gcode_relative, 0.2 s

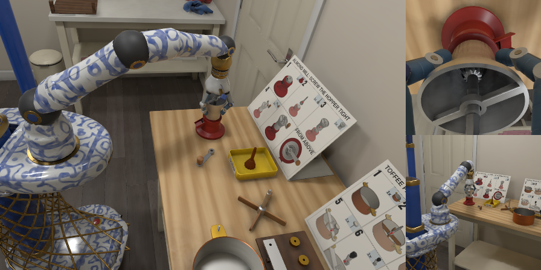R 580 227 112, 0 0 -100, -95 31 0, 57, tips 0 -36 146, 32 18 146, -32 18 146. Base. Camera 504 -674 788, 4 74 -67, 99 4 11

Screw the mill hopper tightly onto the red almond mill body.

G91 G1 X0.0 Y0.0 Z0.0 A0.0 B0.0 C0.0 S38.7
M100 (thumb) 0.0 3.5 -1.4
M100 (index) -5.5 -3.2 -2.3
M100 (middle) 5.0 -2.9 -2.3
